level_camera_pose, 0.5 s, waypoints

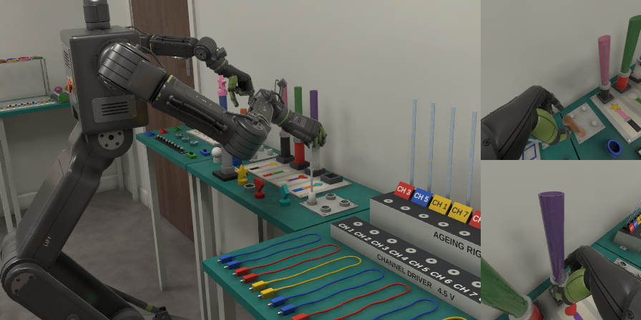R 199 492 1662, 28 80 53, 88 0 -47, 17, tips 15 24 124, 15 69 125, 6 45 62, -10 43 56, -22 42 51. L -14 408 1920, 9 98 -19, -91 0 -42, 21, tips 15 -21 125, 16 -71 126, 6 -43 75, -10 -40 66, -21 -39 60. Base. Camera 1352, -2 31 95, 100 6 0
R550623665528580553588500453017t500500500i500500500m500500500r500500500l500500500 L497602730509598481409500458021t500500500i500500500m500500500r500500500l500500500 B500500500

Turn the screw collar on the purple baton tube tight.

R550623665531580551586500448002t502518496i502483495m500500501
